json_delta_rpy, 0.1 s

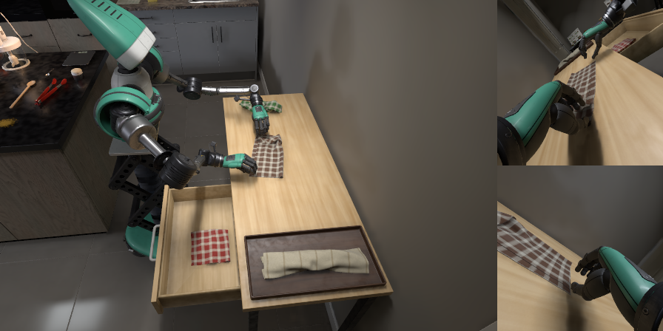R 482 -199 900, 65 -12 -75, 74 -13 66, 22, tips 15 28 124, 21 65 125, 4 65 125, -13 66 122, -27 68 109. L 554 77 890, 2 -35 -94, -6 93 -35, 22, tips 15 -28 124, 21 -66 126, 4 -65 125, -13 -66 121, -28 -68 110. Base. Camera 354 -1139 1863, 9 71 -70, 99 -12 0

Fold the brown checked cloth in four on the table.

{"right": {"position": {"x": -1.5, "y": -0.3, "z": 5.2}, "rotation": {"roll": 0.2, "pitch": 1.8, "yaw": 1.2}}, "left": {"position": {"x": -0.1, "y": 4.7, "z": 5.4}, "rotation": {"roll": 1.1, "pitch": 0.5, "yaw": 0.0}, "grip": 0.24}}
